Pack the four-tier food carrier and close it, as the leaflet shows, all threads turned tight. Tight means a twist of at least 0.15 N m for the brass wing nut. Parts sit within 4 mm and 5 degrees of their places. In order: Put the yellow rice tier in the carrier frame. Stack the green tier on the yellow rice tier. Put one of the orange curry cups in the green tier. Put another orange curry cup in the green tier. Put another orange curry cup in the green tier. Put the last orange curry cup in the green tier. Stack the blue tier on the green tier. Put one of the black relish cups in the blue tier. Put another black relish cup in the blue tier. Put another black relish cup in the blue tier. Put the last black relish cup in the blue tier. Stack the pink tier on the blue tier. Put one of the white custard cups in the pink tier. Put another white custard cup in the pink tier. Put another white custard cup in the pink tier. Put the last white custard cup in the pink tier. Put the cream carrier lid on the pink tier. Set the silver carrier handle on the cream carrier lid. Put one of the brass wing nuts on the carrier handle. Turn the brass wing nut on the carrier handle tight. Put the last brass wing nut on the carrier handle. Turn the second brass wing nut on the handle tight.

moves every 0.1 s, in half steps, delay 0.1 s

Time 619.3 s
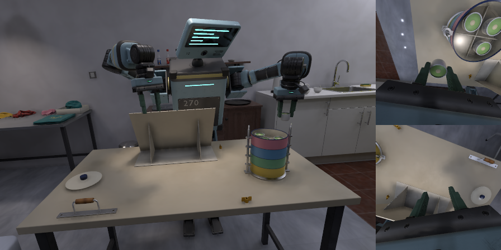C516 R464543438509599489419501441050e410491504 L603560461504599514403500524039e639506521

L444508468500578500500
L447510466498568501500e461498461
L456512468498554501500e463494467
L470508475500538500500e474502477
L483506483500522500500e483506483
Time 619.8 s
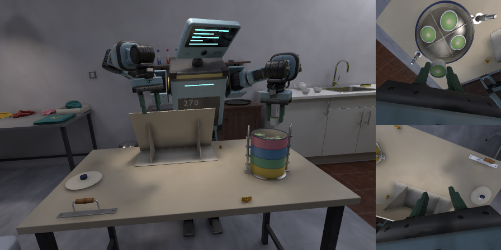C516 R464543438509599489419501441050e410491504 L591562453511599510432500573039e629507511

L493502493e493500493
L497502499500502500500
hold
L500500500
hold
hold
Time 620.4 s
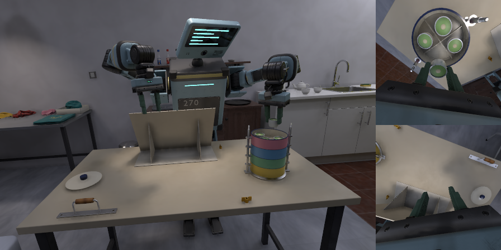C516 R464543438509599489419501441050e410491504 L590563452511599510435500576039e628507510

hold
L499510496
L499524491
L498542494
L501552497499500498500
L502550499
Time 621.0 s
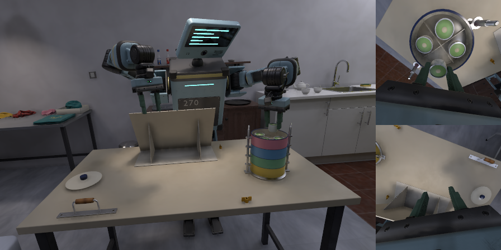C516 R464543438509599489419501441050e410491504 L589571451511599510435500576039e628511509

L500540500
L500528500
L500518500
L500508500
hold
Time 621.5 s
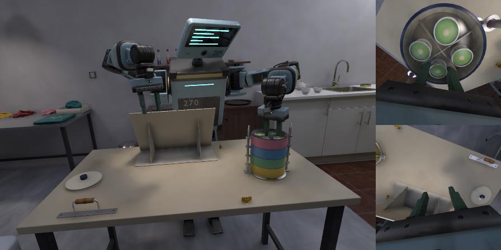C516 R464543438509599489419501441050e410491504 L589578451512599509435500576039e628514508

hold
L500500500500500500511
hold
hold
hold
